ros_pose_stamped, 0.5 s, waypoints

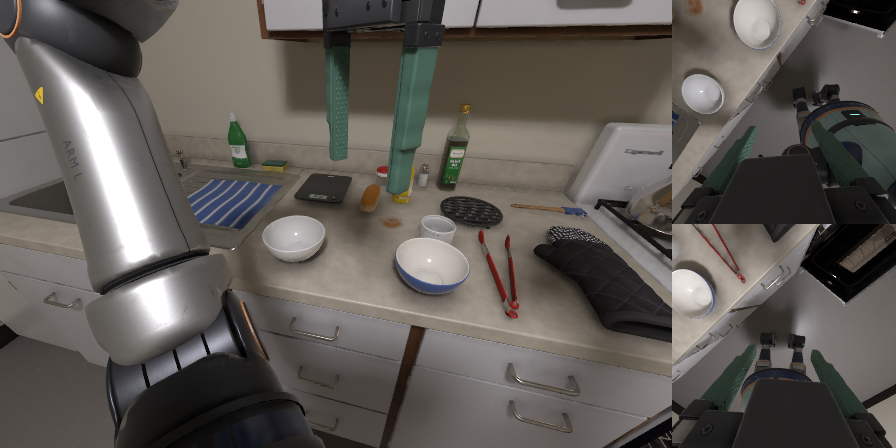R 410 13 1221, 0 0 -100, 0 -100 0, 80. L 231 260 1259, 0 0 -100, 0 -100 0, 80. Camera 86 76 1343, 43 71 -55, 85 -52 0
right_pose: {position: {x: 0.4104, y: 0.0126, z: 1.2208}, orientation: {x: -1.000, y: 0.000, z: 0.000, w: 0.000}}
right_gripper: {position: 0.0800}
left_pose: {position: {x: 0.2306, y: 0.2602, z: 1.2587}, orientation: {x: 1.000, y: 0.000, z: 0.000, w: 0.000}}
left_gripper: {position: 0.0800}

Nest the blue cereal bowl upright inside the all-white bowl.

left_pose: {position: {x: 0.2516, y: 0.2768, z: 1.2334}, orientation: {x: 0.998, y: 0.066, z: 0.009, w: 0.016}}
left_gripper: {position: 0.0699}
